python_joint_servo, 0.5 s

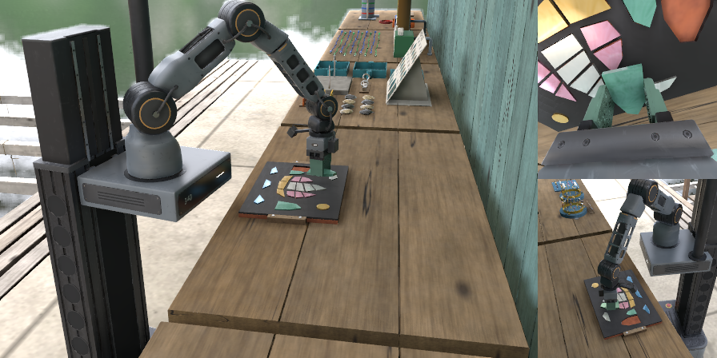R joints -47 46 97 -1 37 -129, 391 350 877, 0 -1 -100, 6 100 -1, 44. Torso joints 554. Base. Camera 884 -1187 1506, -36 85 -38, 92 39 -2
arm.servo_j([-0.815, 0.796, 1.695, -0.009, 0.653, -2.256])
arm.gripper.move(0.044)
torso.move(0.554)
base.move(0.000, 0.000, 0.000)

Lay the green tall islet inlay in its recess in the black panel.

arm.servo_j([-1.025, 0.843, 1.630, -0.003, 0.673, -2.248])
arm.gripper.move(0.038)
